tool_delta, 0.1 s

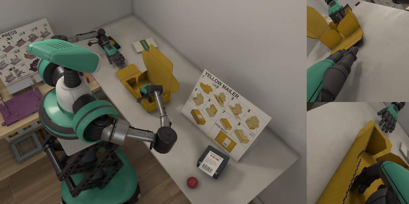R -47 1243 994, 11 99 11, -59 -2 81, 32, tips 15 22 124, 24 68 125, 6 71 125, -10 40 66, -22 39 59. L -290 1280 1338, 17 96 -21, -60 27 75, 29, tips 56 -104 74, 27 -143 97, 4 -153 102, -18 -145 98, -40 -123 85. Base. Camera 2061, -1 79 61, 100 1 0

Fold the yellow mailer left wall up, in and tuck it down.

R501498514501500500501t500501500i500503500m500500500r500500500l500500500 L500496520500500500500t500500500i500499499m500501501r500500500l500500500 B500500500
